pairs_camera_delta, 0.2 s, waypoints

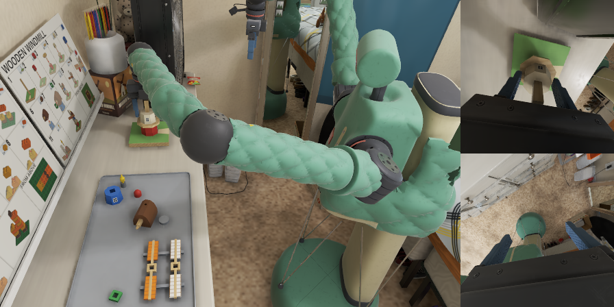R 84 -397 1301, -4 79 61, 15 -60 79, 110. L -294 -144 1205, -4 79 61, 99 -4 13, 62. Base. Camera 1714, 5 -79 -61

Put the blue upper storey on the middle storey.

R: position x=+0 y=+0 z=+0 rotation rx=+0.1 ry=+0.0 rz=+0.0 | L: position x=+1 y=-16 z=-17 rotation rx=-0.1 ry=-0.1 rz=+0.1 | base forward=+0 left=+0 turn_left=+0.0
